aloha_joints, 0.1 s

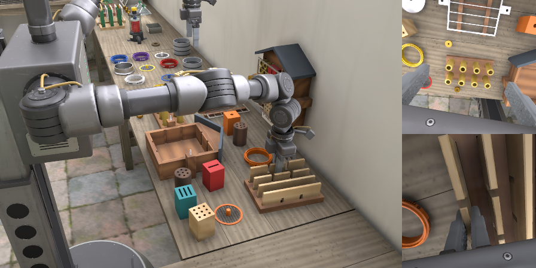R joints 93 -1 -127 36 -69 31 -49, 683 -163 854, 0 0 -100, 2 -100 0, 7. L joints 139 35 -133 95 -78 37 138, 522 359 1126, 0 0 -100, 0 -100 0, 110. Torso joints 702. Base. Camera 231 -1013 1585, 19 82 -54, 97 -23 0
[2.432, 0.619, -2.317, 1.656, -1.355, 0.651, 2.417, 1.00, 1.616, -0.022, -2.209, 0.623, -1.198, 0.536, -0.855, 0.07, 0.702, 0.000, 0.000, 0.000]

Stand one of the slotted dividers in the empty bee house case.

[2.433, 0.621, -2.316, 1.658, -1.355, 0.650, 2.418, 1.00, 1.695, -0.004, -2.182, 0.680, -1.257, 0.549, -0.856, 0.00, 0.702, 0.000, 0.000, 0.000]
